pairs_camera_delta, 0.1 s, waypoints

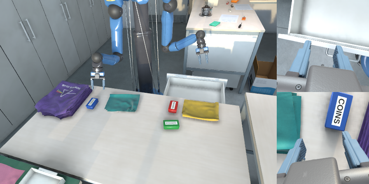R -298 -33 1348, -3 95 32, -99 0 -11, 70. L 540 -245 1499, 19 96 19, -89 9 44, 44. Base. Camera 1713, -8 -77 -63

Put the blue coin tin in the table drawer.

R: position x=-11 y=+5 z=-5 rotation rx=+0.2 ry=+5.2 rz=+2.0 grip=+4 | L: position x=-8 y=+4 z=-22 rotation rx=+1.8 ry=+6.6 rz=+0.4 | base forward=+0 left=+0 turn_left=+0.0
